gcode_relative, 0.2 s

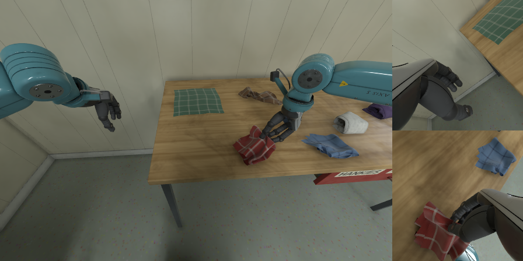R 529 -230 878, -4 56 -83, 5 -82 -56, 0, tips 17 42 123, 23 56 125, 4 56 125. L 547 260 932, 0 -1 -100, -99 -15 0, 43, tips 15 -18 125, 22 -76 125, 4 -76 126. Base. Head 0 45. Camera 210 0 1227, 71 0 -71, 0 -100 0

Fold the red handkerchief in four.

T1 G91 G1 X0.5 Y-16.1 Z-10.0 A1.2 B0.0 C0.0 S0.4
T2 G91 G1 X0.0 Y0.0 Z0.0 A0.0 B0.0 C0.0 S43.1
